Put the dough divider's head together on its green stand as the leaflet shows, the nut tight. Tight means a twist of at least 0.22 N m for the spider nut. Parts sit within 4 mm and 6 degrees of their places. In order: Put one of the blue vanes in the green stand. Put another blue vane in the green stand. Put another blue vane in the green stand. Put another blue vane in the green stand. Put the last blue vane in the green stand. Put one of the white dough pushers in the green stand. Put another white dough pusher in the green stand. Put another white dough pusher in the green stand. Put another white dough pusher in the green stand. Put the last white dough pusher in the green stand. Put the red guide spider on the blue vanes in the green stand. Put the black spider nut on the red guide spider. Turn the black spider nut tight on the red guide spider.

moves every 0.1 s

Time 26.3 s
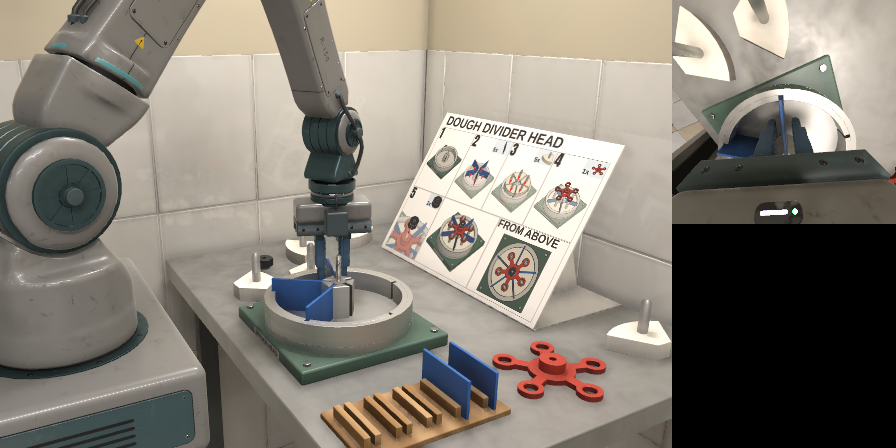C517 R500594481500600500598500517022e473460443

R500488500
R500476498500499500500
R503464493500497500500
R507458486500496500500
R514462474500495500500
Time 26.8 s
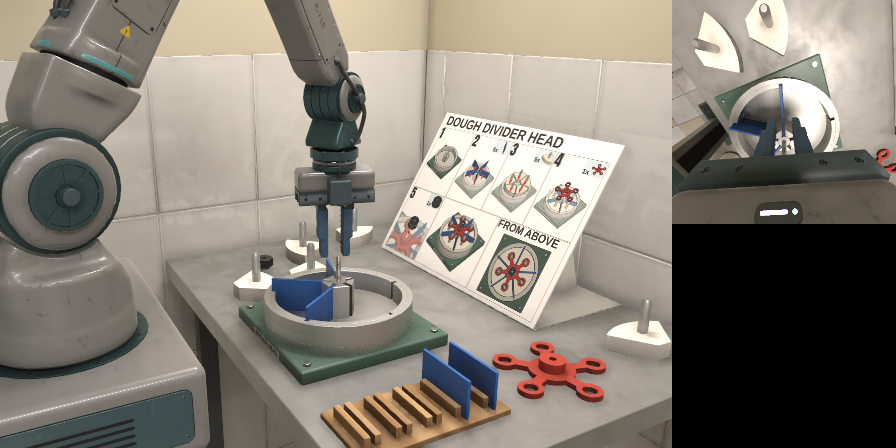C517 R501579478500600500598500521022e467453433

R519471464500494500500
R523482458500494500500
R524491454500495500500
R524500453500495500500
R525505453500495500500
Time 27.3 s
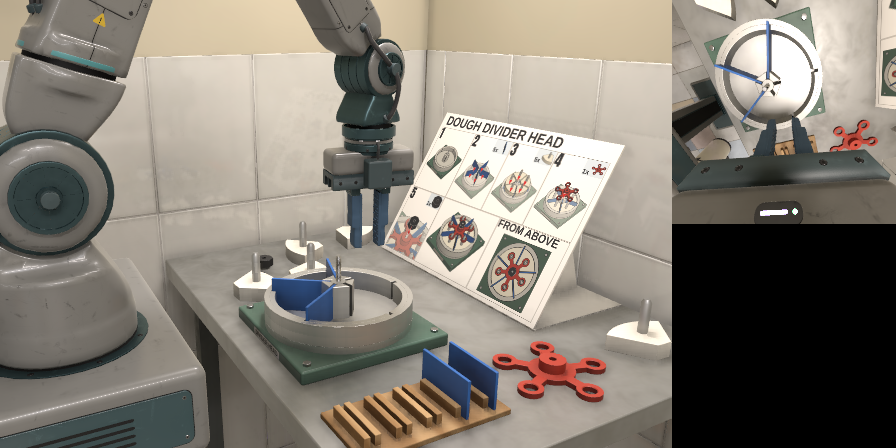C517 R513571455500600501595500531022e466447418

R525510454499495500500
R524513454499494500500
R524516455500494500500
R524519456500495500500
R522523458500495500500
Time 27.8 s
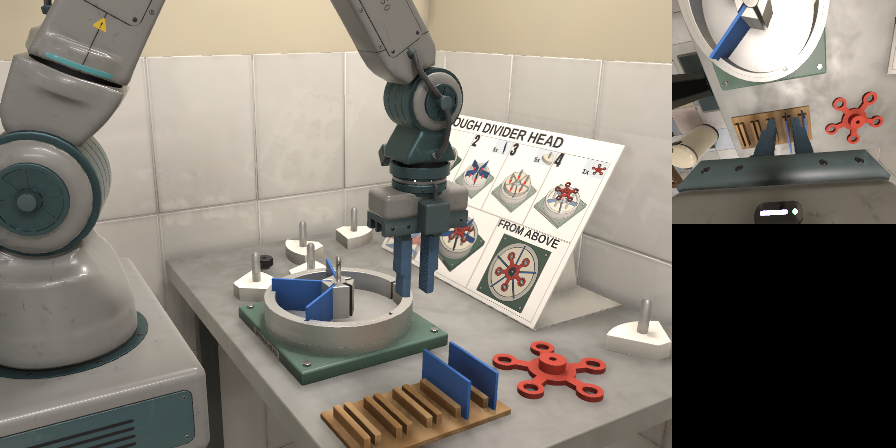C517 R527578430500600500591500541022e476451410

R520526462500495499500
R515525472500496499500
R509521483499497500500e519512498
R504512492e510507502
R501504498e503502502
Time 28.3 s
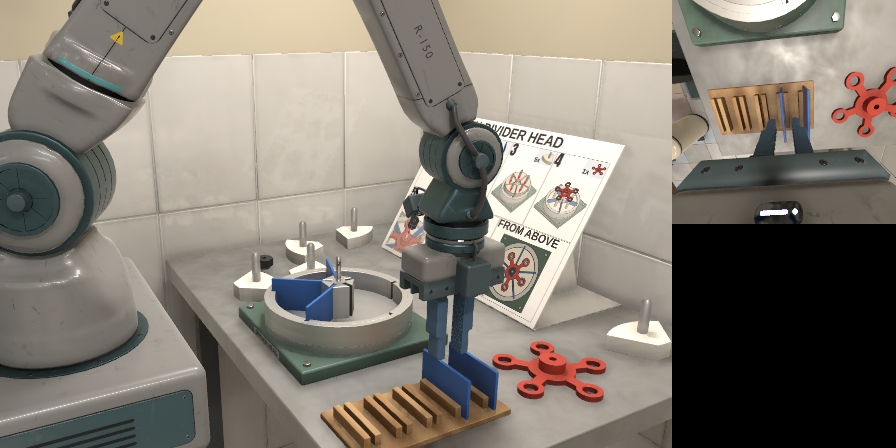C517 R534590417500600500588501547022e487457405

Re500500501
hold
R500501500
R499504500
R498509500
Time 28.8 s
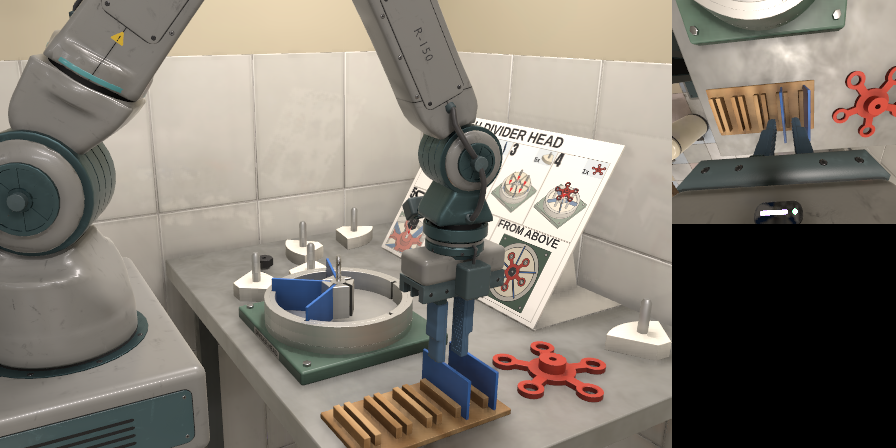C517 R533591417500600500588500547022e488458406

R499516500
R500520500
R500517500
R500510500
R500504500
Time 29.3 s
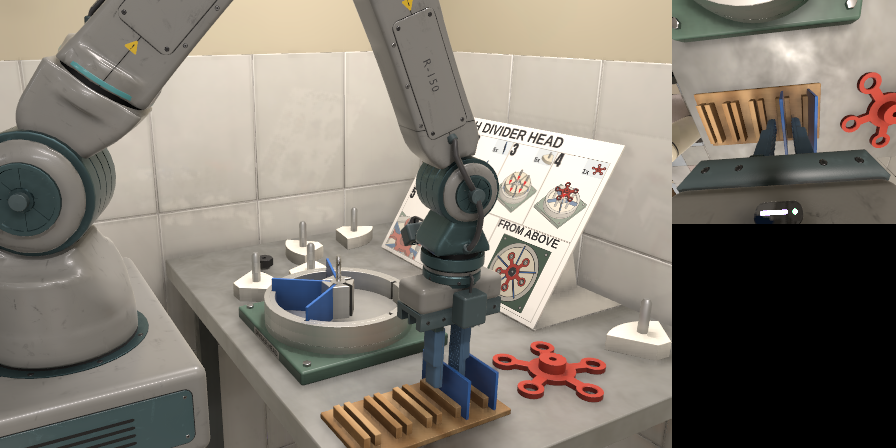C517 R533599417500600500588500547022e493462407

hold
hold
hold
R500500500500500500478
hold
hold
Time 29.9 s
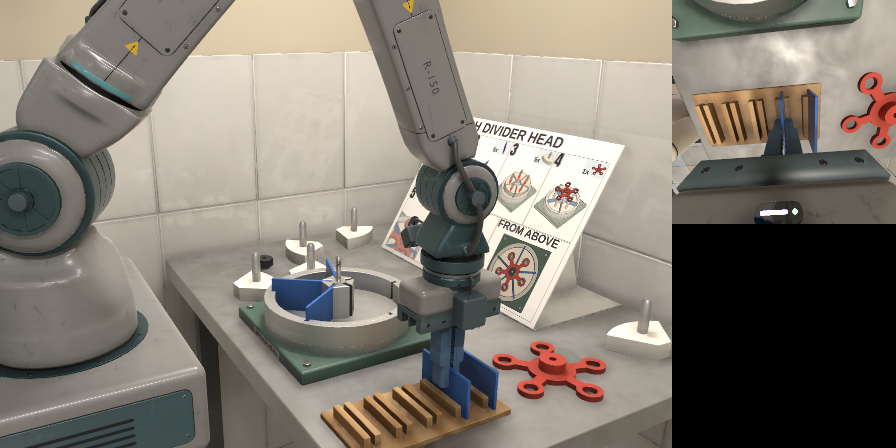C517 R533599417500600500588500547003e493462407

hold
R500494500
R500483500
R496474507500497500500
R489469519500494500500
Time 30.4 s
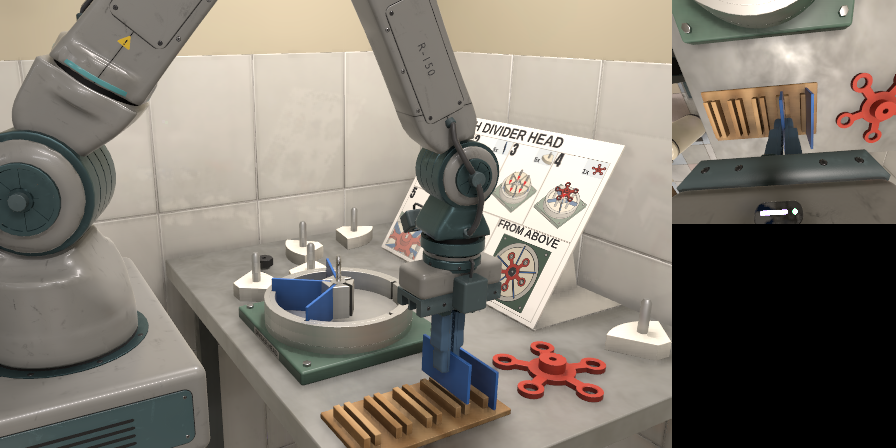C517 R533593418500600500588500548003e489458406

R484470531500492500500
R480475538500491500500
R478480542500491500500
R477484544500491501500
R477487546501491501500
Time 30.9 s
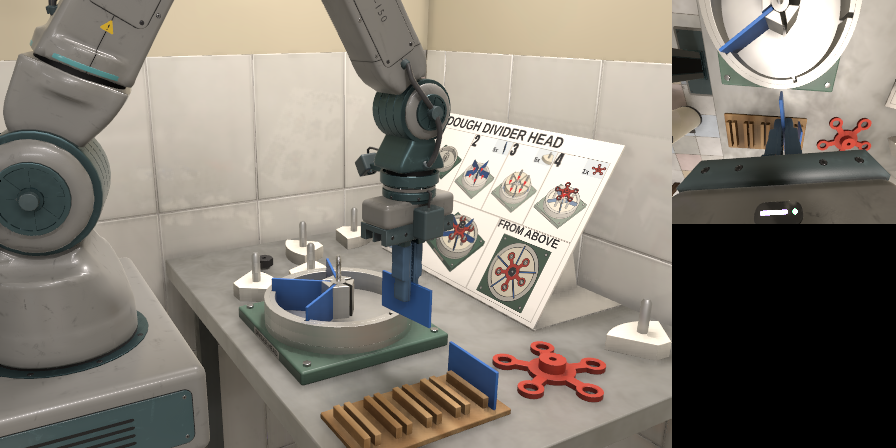C517 R522580439500600499579500562003e475451413

R477491546501491500500
R480497540500492500500
R485505529500494500500
R491508517500496500500
R496504507
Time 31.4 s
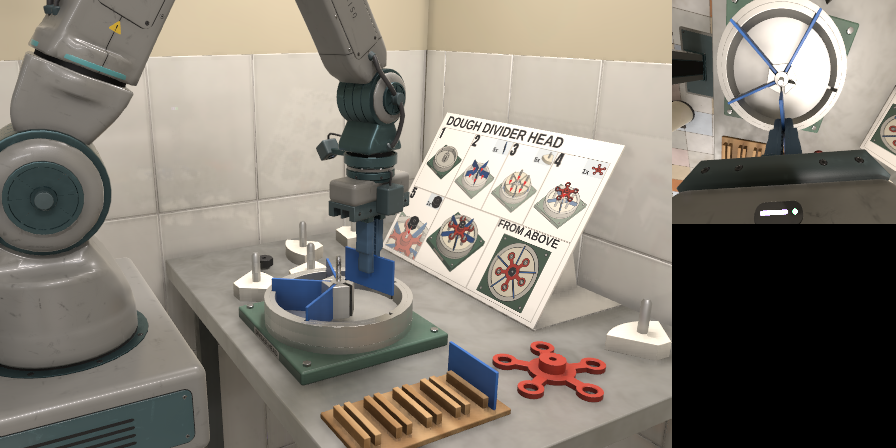C517 R512580457500600499570500572003e473451420

hold
hold
hold
hold
R500502500501500500500
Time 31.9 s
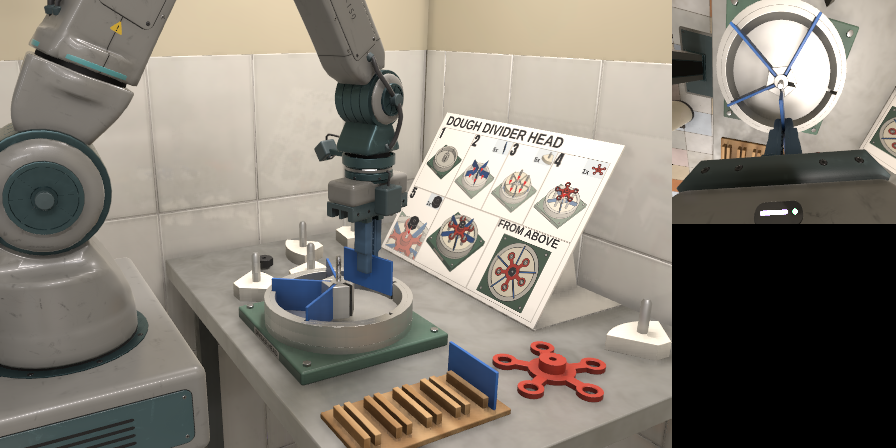C517 R512580458500600500570500572003e473451421

R501504500
R501506500
R500508500
R499510500
R499511500
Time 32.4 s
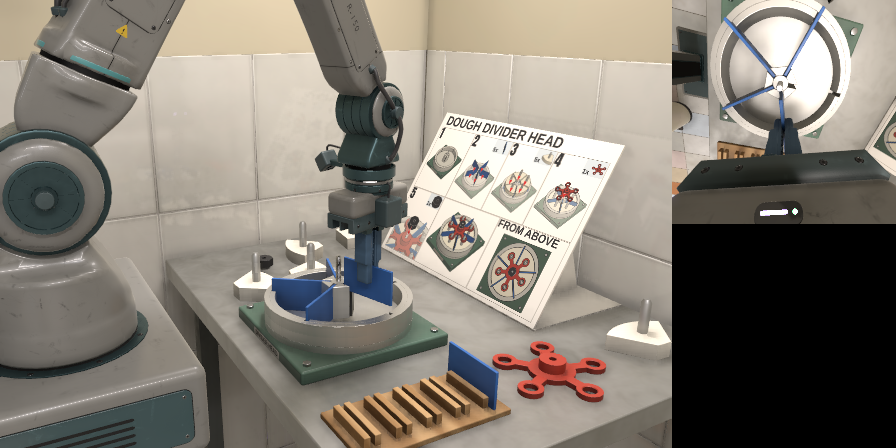C517 R512584458500600501570499572003e475453422

R499511501
R499512500
R500516500
R500518500
R501515500
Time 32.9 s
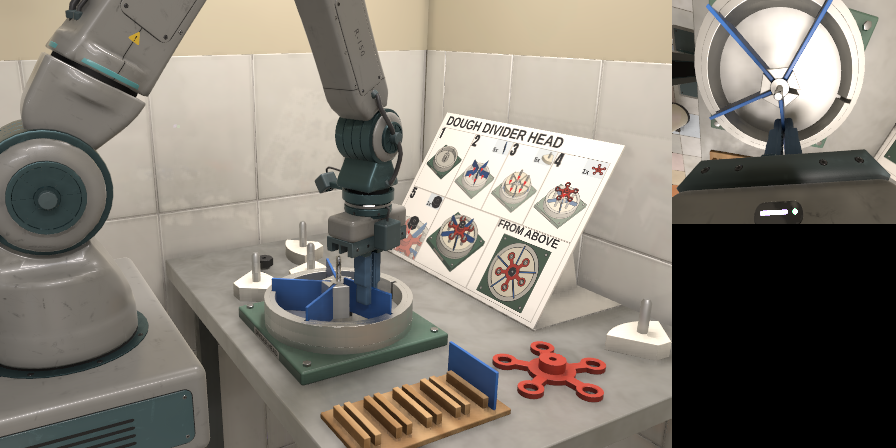C517 R512592458500600500570500572003e480457426

R500510500
hold
R500501499
hold
hold
R500501500500500500519
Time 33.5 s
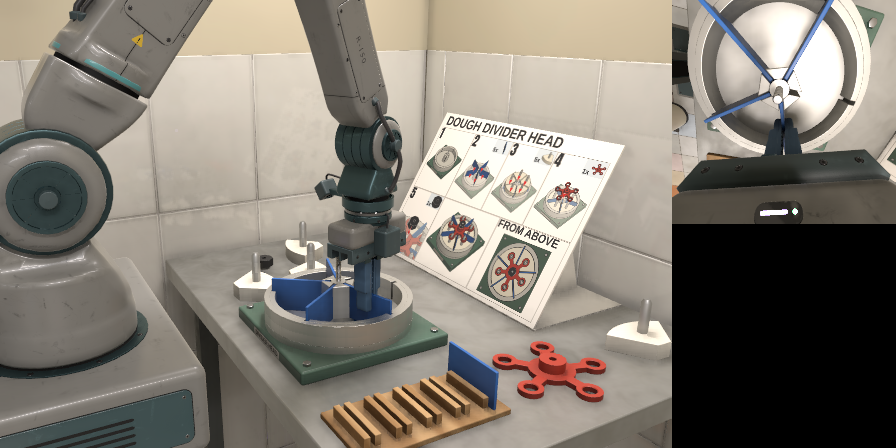C517 R512594458501600500570499572003e481458427

hold
R500500500
hold
R500498499
R500489499e492494496
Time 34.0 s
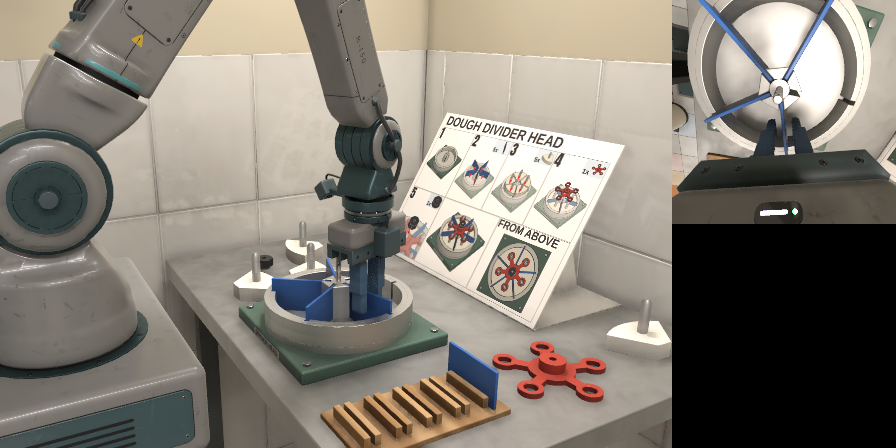C517 R512594458501600500570499572022e481458427

R502478497500501501500e486489490
R512474486500504500500e488488482
R523477473500507500500e494490477
R530484465500509500500
R533491461500509500500
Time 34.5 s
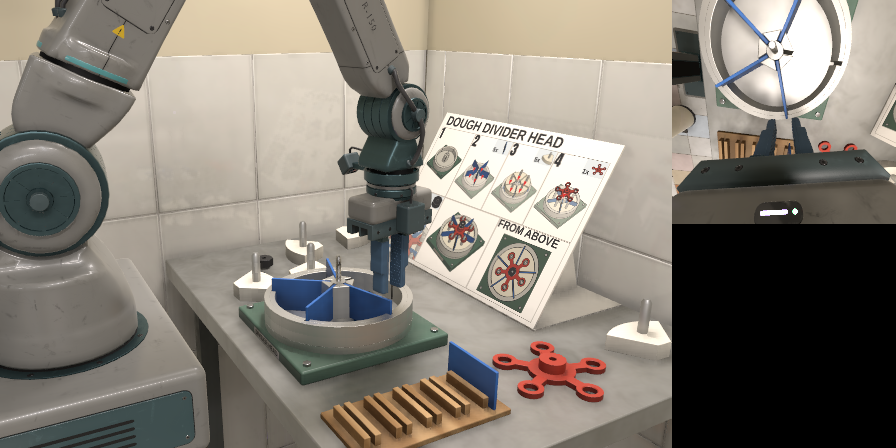C517 R521582448501600500576499565022e477453417

R534497460500509501500
R534502459500509500500
R533509460500509500500
R531514464499509500500
R523518473499507500500
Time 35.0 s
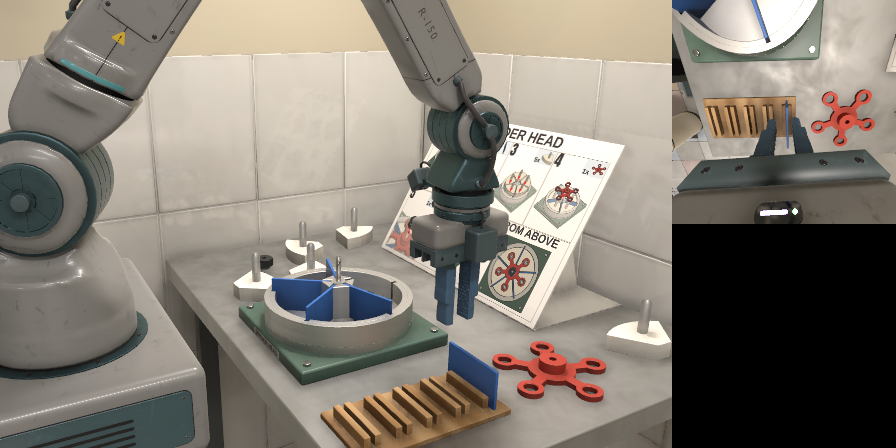C517 R539585426500600500586500551022e487457408

R513518484500505500500
R505511493
hold
hold
R500500501
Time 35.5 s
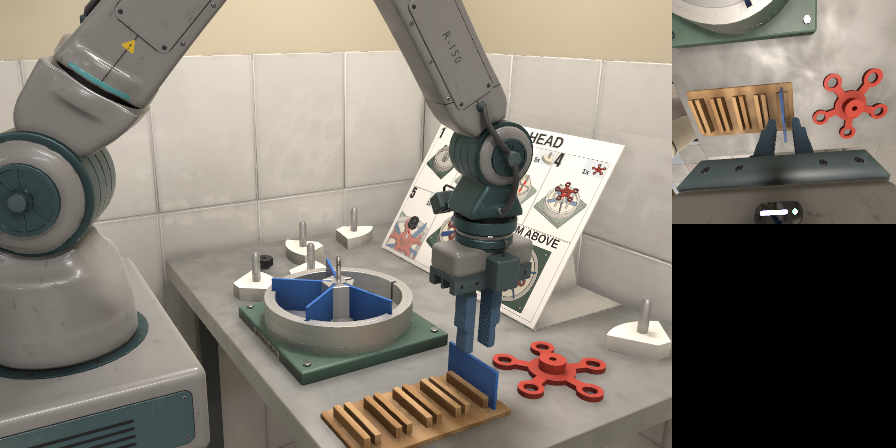C517 R542590422500600500588500547022e491461407

R500501500
R499504500
R498509500
R499516500
R500520500
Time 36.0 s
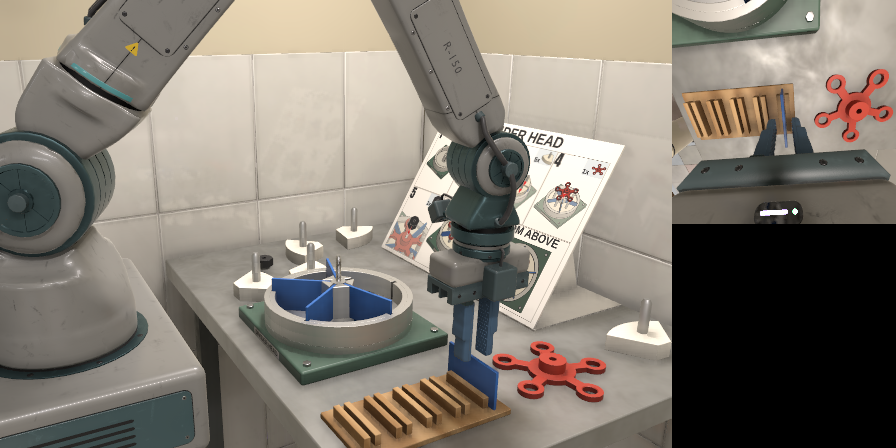C517 R542594422500600500588500547022e494463407

R500517500
R500510500
R500504500
hold
hold
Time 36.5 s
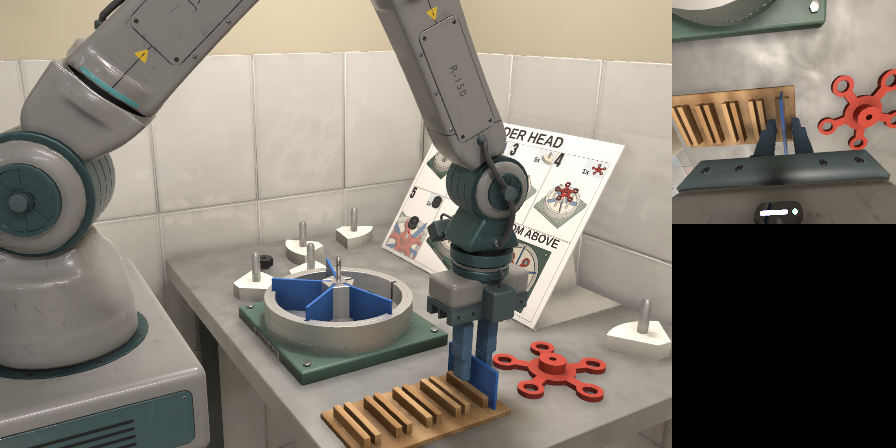C517 R542599422500600500588500547022e497466408

R500500500500500499478
hold
R500500500500500500500
hold
R500498500
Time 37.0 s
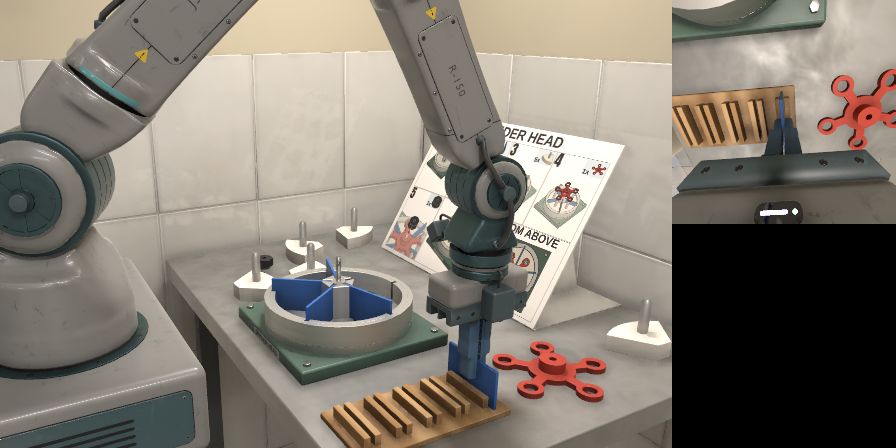C517 R542599422500600500588500547003e497466408

R500489500500502500500
R499479501500504500500
R496475506500510500500
R494477511500516500500
R492480516500518500500
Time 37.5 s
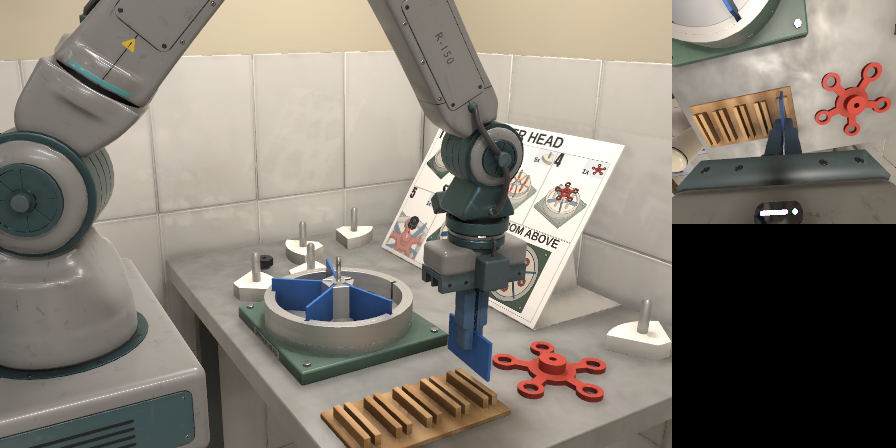C517 R541589424501600500594499534003e490460409

R490483519500518501500
R489486521500519501500
R489488522500519500500
R488489523500518500500
R488489523500518500500
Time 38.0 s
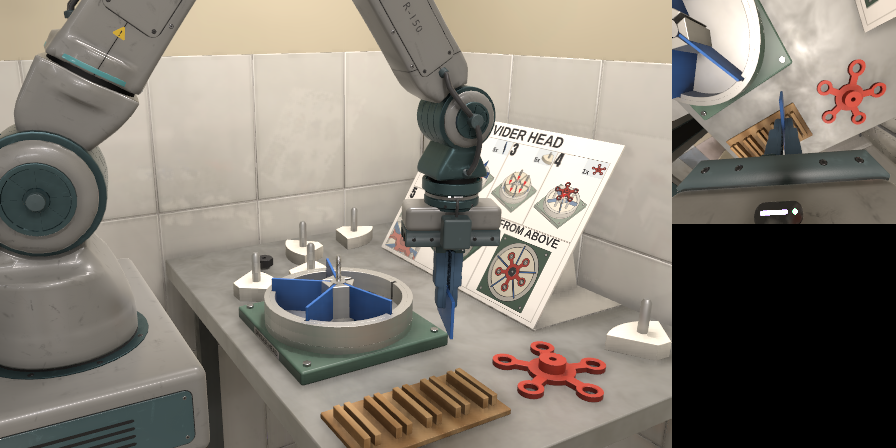C517 R535582436500600500600500499003e481455417

R488491523500519501500
R488492523500519501500
R488492524500518500500
R487493524500518500500
R487494524500518500500e487498517
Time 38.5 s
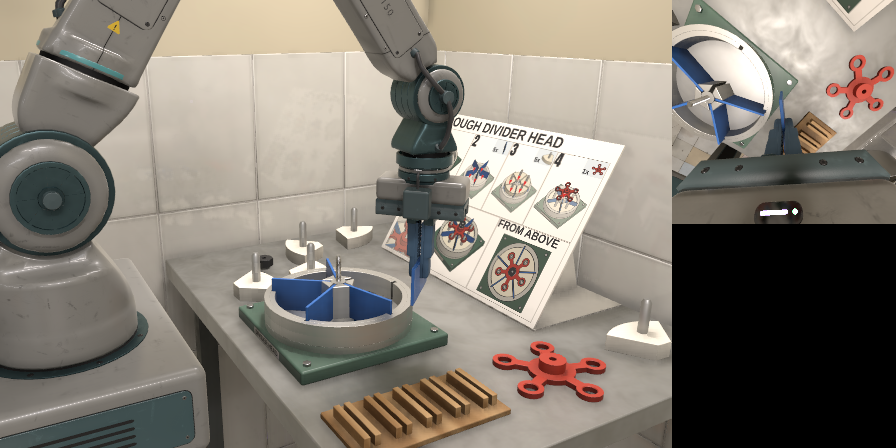C517 R528577449500600500593500464003e474453424

R488495524500519500500
R488496525500519500500
R488497524500518500500
R487498524500518500500
R487499525500519500500
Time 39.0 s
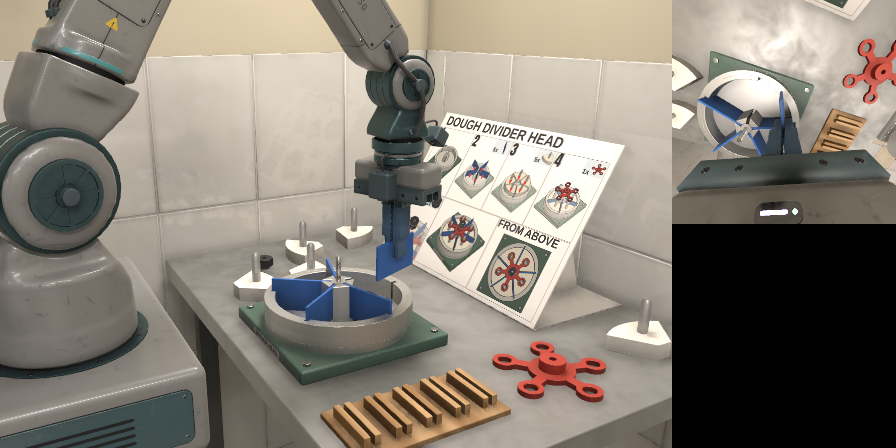C517 R522575461500600500577500437003e468452432

R487502525500519500500
R488505523500518501500
R490509519500517501500
R493512514500515500500
R496509508500509499500
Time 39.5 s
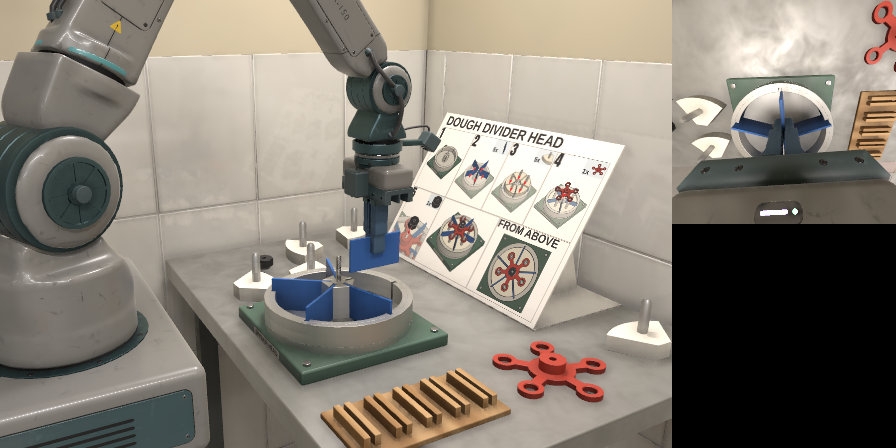C517 R515579474500600500549500413003e465455441

hold
hold
hold
hold
hold
R500501500
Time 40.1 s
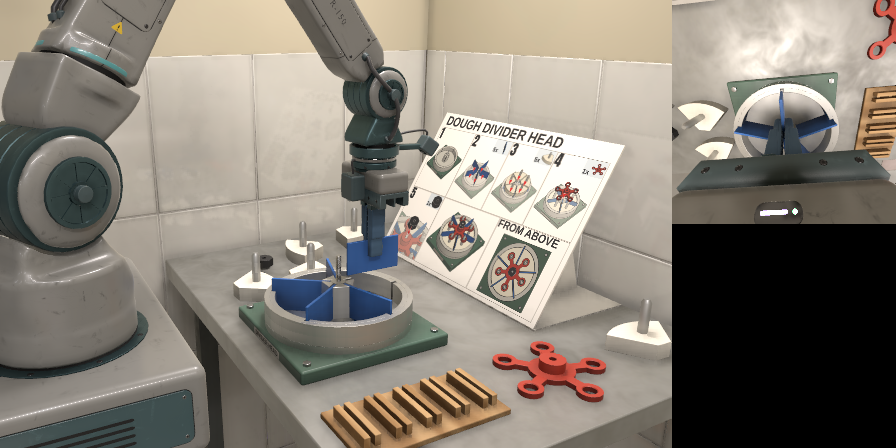C517 R515580474500600500547500412003e465456441

R499503500500500499500
R499506500
R499508499
R499510499
R499511499
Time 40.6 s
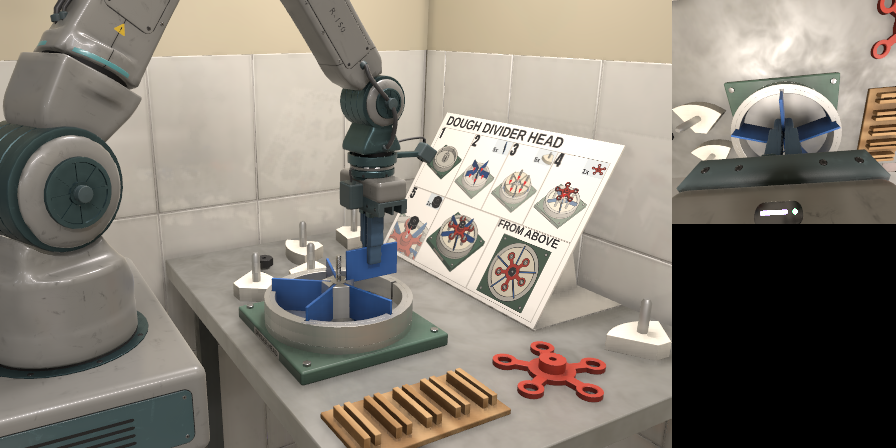C517 R514583474501600500547499412003e466457443

R499511499
R500512500
R500516500
R500518500
R500515500
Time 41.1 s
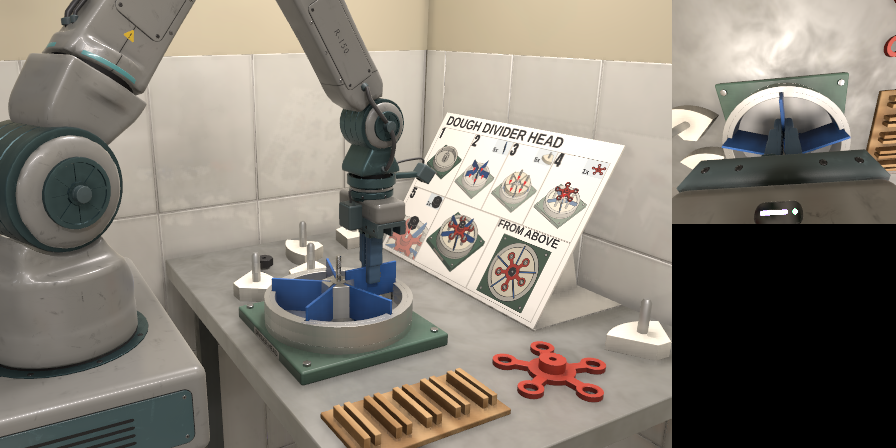C517 R514591474501600500547499412003e470461446

R500510500
hold
R500501500
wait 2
R500500500501500500529
hold
